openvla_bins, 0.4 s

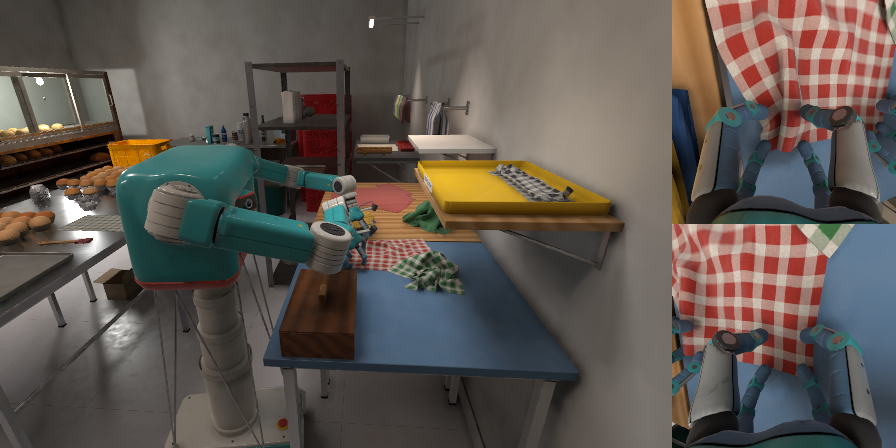R 69 117 1153, 33 75 58, -70 60 -38, 48, tips 0 -31 123, 32 0 123, 0 30 123, -31 0 123. L 86 61 1291, 25 96 7, 57 -9 -81, 49, tips 0 32 123, 31 0 123, 0 -31 123, -32 0 123. Base. Camera 567, -2 -93 -38

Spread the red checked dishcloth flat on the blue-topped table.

106 133 119 125 127 132 109 128 128 128 128 128 128 128 129 128 128 128 128 108 130 127 130 127 131 111 128 128 128 128 128 128 128 128 128 128 128 128 128 128 128
